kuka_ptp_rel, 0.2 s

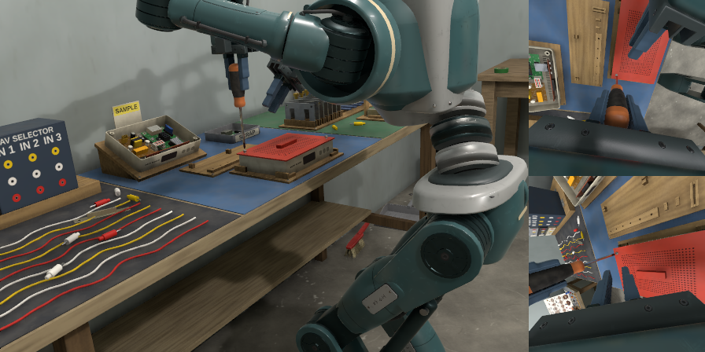R joints 90 46 -90 126 -94 48 -94, 388 -11 146, 17 65 -74, -1 -75 -66, 19. L joints 111 28 -94 102 -70 93 -20, 412 73 210, -1 1 -100, -100 8 1, 29. Torso joints 292. Base. Camera -387 975 376, 61 -73 -31, -79 -61 -8

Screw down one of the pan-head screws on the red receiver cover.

R: PTP_REL {A1 0.07, A2 0.04, A3 0.05, A4 0.05, A5 0.08, A6 0.04, A7 0.01}
L: PTP_REL {A1 2.08, A2 -0.14, A3 -2.59, A4 -0.31, A5 1.66, A6 -1.85, A7 24.48}
L: GRIP(0.0)
